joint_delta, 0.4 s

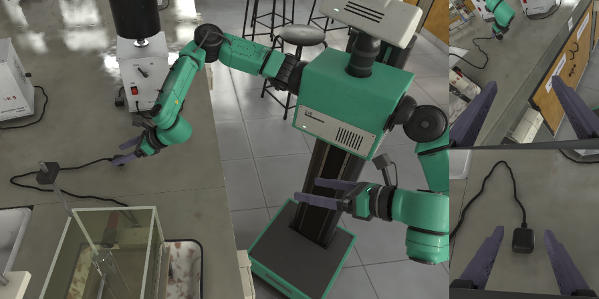R joints -44 112 29 98 -138 69 100, 508 -505 960, 45 -72 -53, -85 -53 1, 58. L joints 32 44 -13 108 -70 85 -66, 388 56 1100, 0 -90 -43, -95 13 -27, 80. Torso joints 737. Camera 868 176 1665, -57 -43 -70, -61 79 1

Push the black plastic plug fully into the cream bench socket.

R443525506466489471541500 L499500500501500500500500
